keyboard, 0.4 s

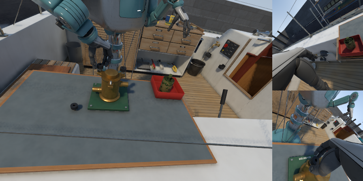R -103 287 492, 1 100 -1, 65 0 76, 35, tips 15 22 125, 24 71 126, 6 72 125. L 297 179 854, 0 100 0, -74 0 67, 96, tips 15 12 123, 21 -106 124, 4 -106 125. Base. Camera 464, 12 63 77, 98 -19 0

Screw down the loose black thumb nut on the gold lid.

R> r1 s1 q20 x14 thumb 0 8 0 index 0 -8 0 middle 0 -8 0
